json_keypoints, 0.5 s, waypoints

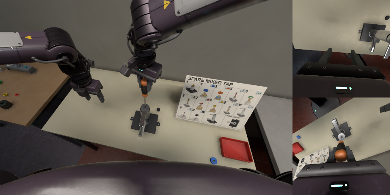R 437 6 369, -1 0 -100, 54 84 0, 29. L 441 248 272, 0 0 -100, -21 -98 0, 62. Base. Head 0 55. Camera 129 2 734, 57 0 -82, 0 -100 0
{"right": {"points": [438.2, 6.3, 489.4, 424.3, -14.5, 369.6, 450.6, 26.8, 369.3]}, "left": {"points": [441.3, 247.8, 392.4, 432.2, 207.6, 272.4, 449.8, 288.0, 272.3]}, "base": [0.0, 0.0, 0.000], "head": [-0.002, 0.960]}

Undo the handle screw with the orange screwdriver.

{"right": {"points": [436.9, 8.0, 493.9, 426.6, 5.6, 374.0, 446.1, 10.1, 373.9]}, "left": {"points": [440.8, 247.4, 392.6, 431.8, 207.3, 272.6, 449.5, 287.7, 272.6]}, "base": [0.1, -0.1, 0.000]}
